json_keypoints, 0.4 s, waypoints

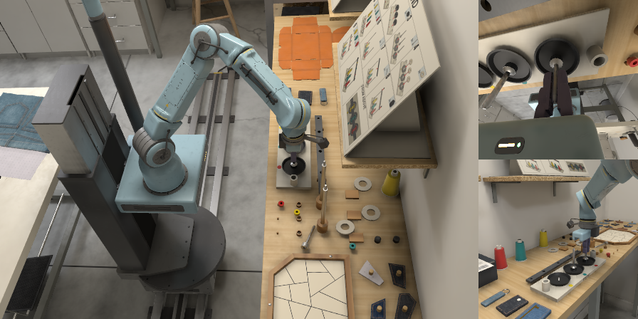R 525 -52 73, 0 0 -100, 2 -100 0, 7. Base. Camera 535 -960 1169, -13 63 -77, 99 8 -10
{"arm": {"points": [525.1, -52.7, 192.8, 525.1, -39.2, 72.8, 525.5, -65.7, 72.8]}, "base": [0.0, 0.0, 0.000]}

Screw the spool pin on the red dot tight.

{"arm": {"points": [521.6, -51.5, 190.7, 528.7, -43.7, 70.8, 515.2, -58.4, 70.7]}, "base": [0.0, 0.1, 0.000]}
